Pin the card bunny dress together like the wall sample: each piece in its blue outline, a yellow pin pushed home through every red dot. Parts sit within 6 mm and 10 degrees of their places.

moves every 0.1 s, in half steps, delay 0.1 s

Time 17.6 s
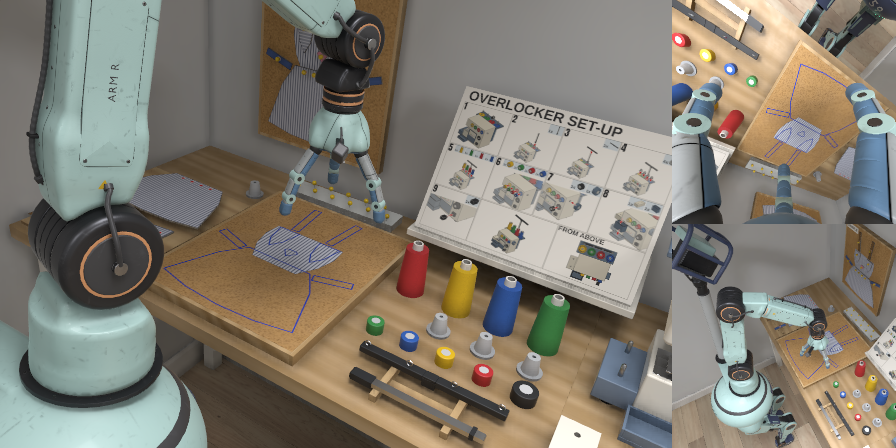C530 R506608460501600500413500550142t500418647i571541647m429541647e446505411

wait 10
B504503500
B515509500
B528518500
B539525500
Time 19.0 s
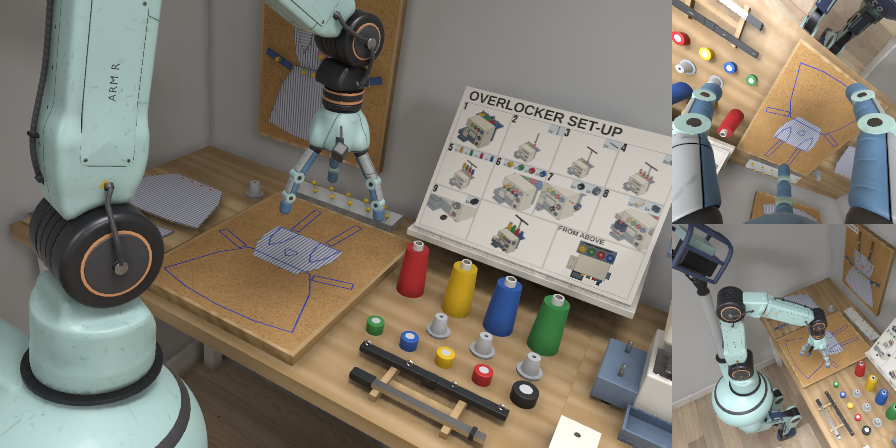C530 R506608463501600501413500550142t500418647i571541647m429541647e445505418

B543528500
B543527500
B536523500
B524515500
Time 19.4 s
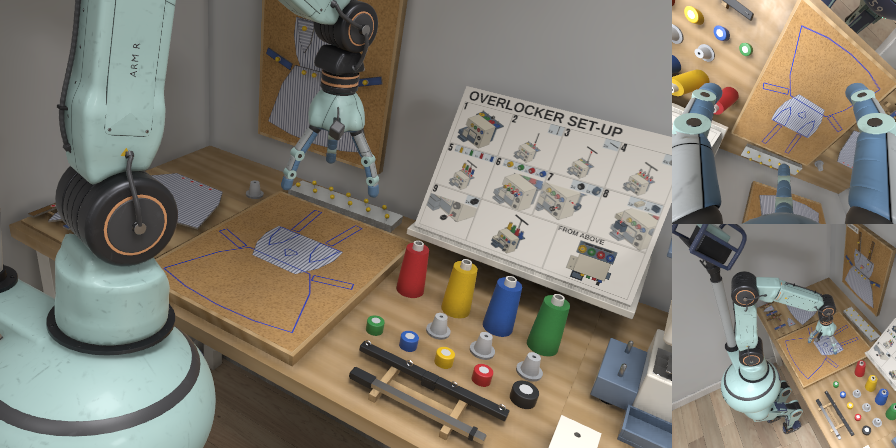C530 R504608487501600500413501550142t500418647i571541647m429541647e444505439

B511507500
hold
hold
hold
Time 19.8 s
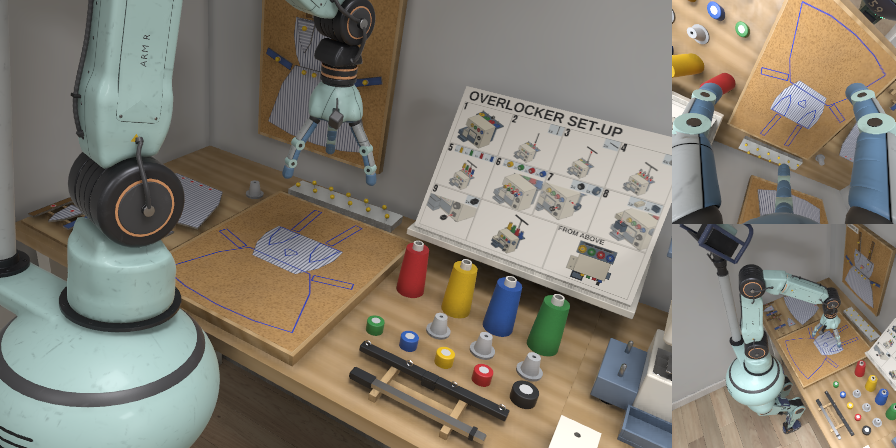C530 R504608491501600500413500550142t500418647i571541647m429541647e444505442

hold
hold
hold
hold
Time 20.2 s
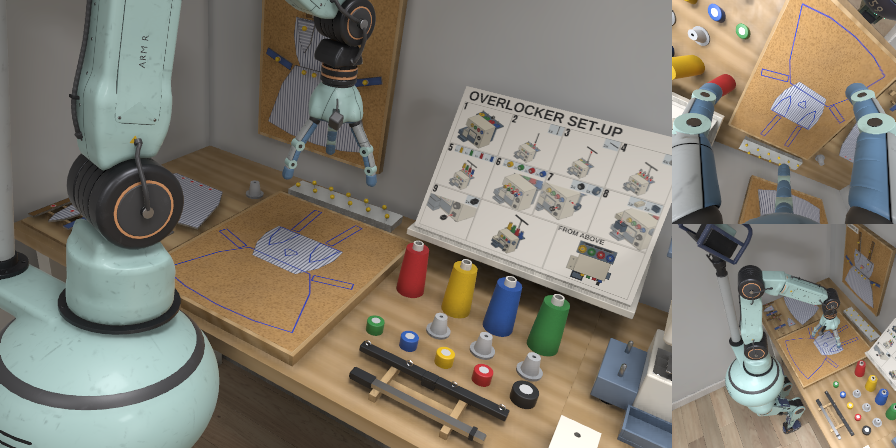C530 R504608491501600500413500550142t500418647i571541647m429541647e444505442

R485506513500506500500
R465514529497512500500
R445524546496518499500
R430530557496524499500
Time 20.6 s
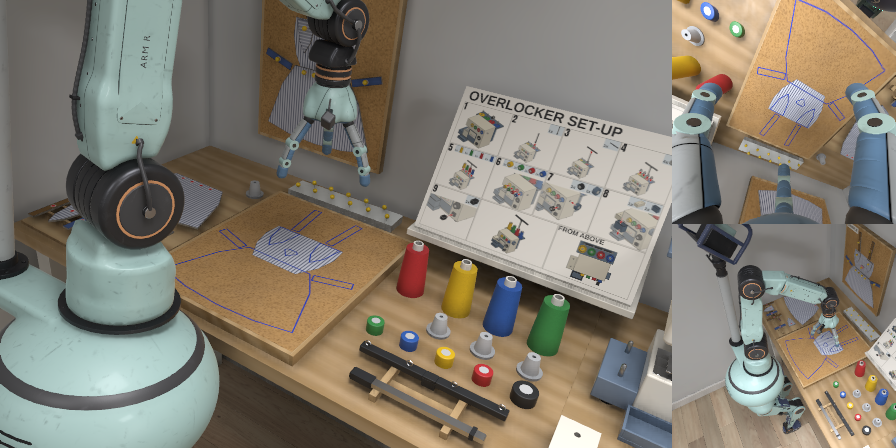C530 R499610495501600499416501555142t500418647i571541647m429541647e445505443

R423534564494528501500
R423534564494528501500
R420536567496528499500
R420536567496528499500
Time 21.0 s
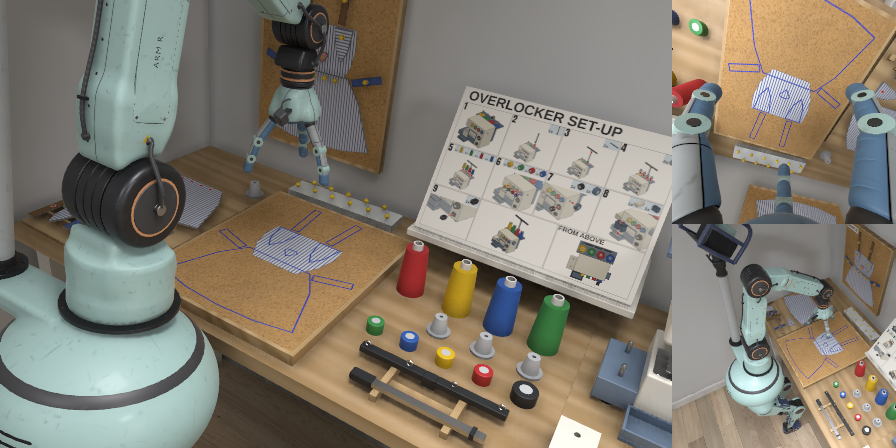C530 R482617509501600494429505571142t500418647i571541647m429541647e447507450

R420534567496528499500
R420534567497528500500
R422536566497528500500
R422536566496528499500
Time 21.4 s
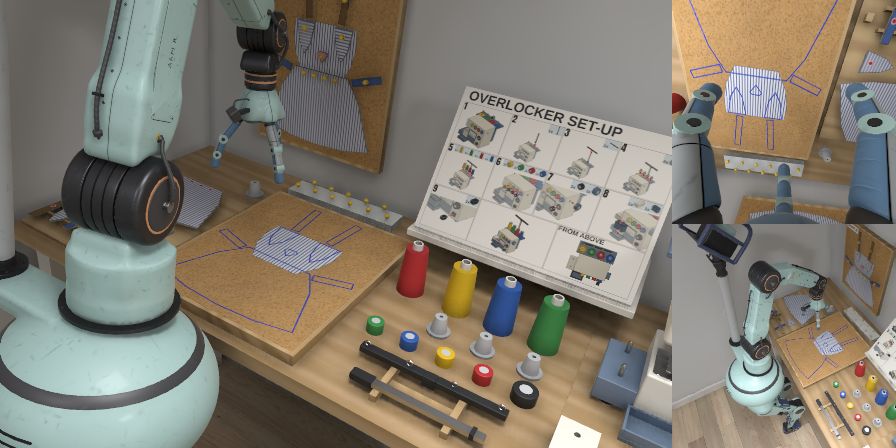C530 R465625524501600491446508584142t500418647i571541647m429541647e447511463

R420534567496528499500
R419534569497528498500
R420536567495528496500
R420536567495528496500
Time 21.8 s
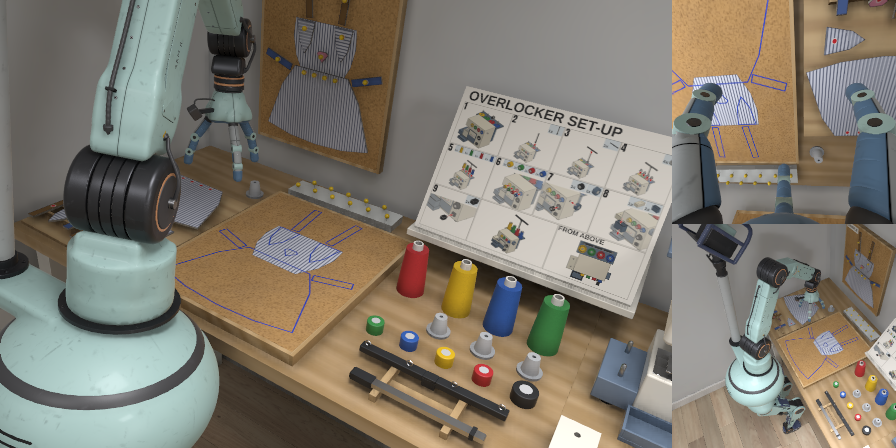C530 R447632538501599487465513593142t500418647i571541647m429541647e443519479

R420536567497528498500
R420536567497526498500
R422536566497524498500
R426538564497522498500
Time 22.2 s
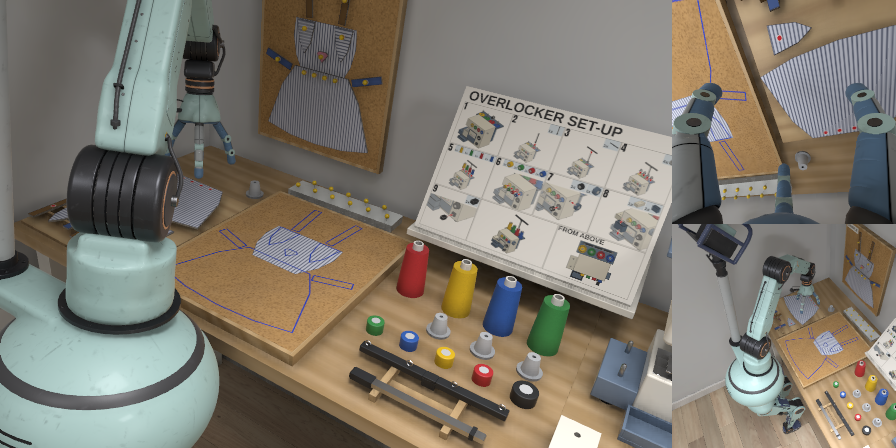C530 R429640552501598483485517597142t500418647i571541647m429541647e436530494

R430540562497520498500
R431542560498516499500
R434544556500510500500
R438544551500504500500
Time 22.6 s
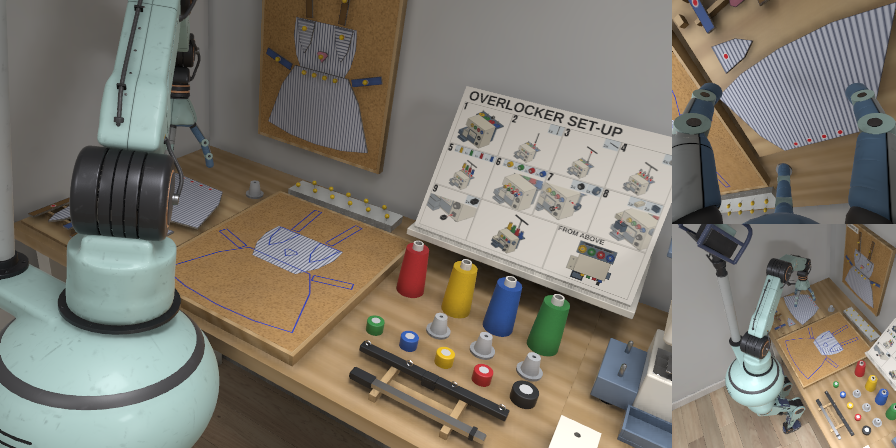C530 R414649565500598480498520598142t500418647i571541647m429541647e428545506

R450538542
R464530530
R482516517
hold
